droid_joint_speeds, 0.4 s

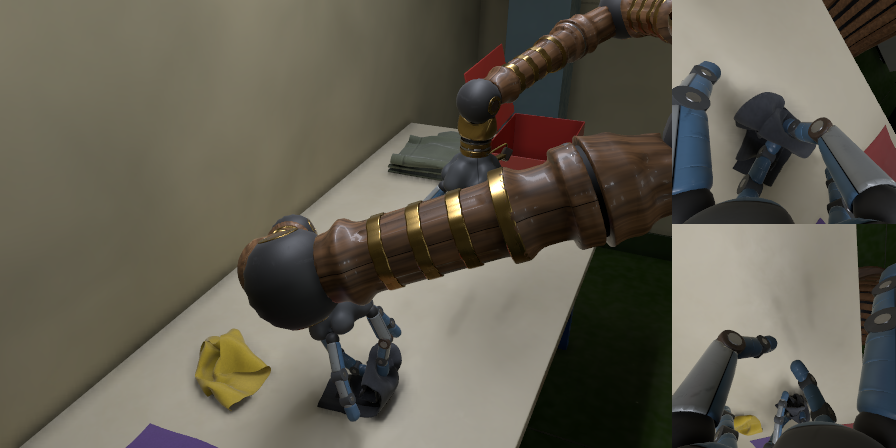R joints 68 84 -113 131 70 -77 -50, 481 -289 179, 0 1 -100, -44 90 0, 35, tips 0 -27 179, 143 0 160, 0 27 179, -143 0 161. L joints 25 71 -110 82 101 -81 62, 542 48 62, -50 -5 -86, -86 -8 51, 6, tips 0 11 179, 116 0 177, -1 -14 176, -116 0 177. Torso joints 452. Base. Camera 136 910 870, 42 -77 -47, -89 -46 -4

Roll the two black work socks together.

[0.00, 0.00, 0.00, 0.00, 0.00, 0.00, 0.00, 0.82, 0.000, 0.000, 0.000, 0.000, 0.000, 0.000, 0.000, 0.000, 0.000, 0.000, 0.000, 0.000, -0.20, -0.13, 0.12, -0.69, 0.36, -0.31, -0.37, 1.00, 0.000, 0.000, 0.000, 0.000, 0.000, 0.000, -0.002, -0.002, 0.003, 0.000, 0.000, 0.000, 0.001, 0.000, 0.000, 0.000]
